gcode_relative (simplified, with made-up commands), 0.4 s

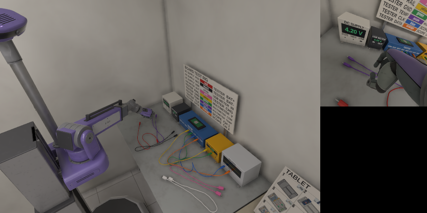R 598 313 89, 14 26 -96, 89 -47 0, 4, tips 17 31 104, 18 64 105, 6 36 87, -9 31 78, -18 32 71. Base. Camera 82 -907 1098, 38 73 -57, 84 -53 -12

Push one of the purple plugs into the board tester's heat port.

G91 G1 X0.8 Y0.3 Z-0.7 A0.0 B0.0 C0.0 S3.6
M100 (base) 51.5 57.2 0.0
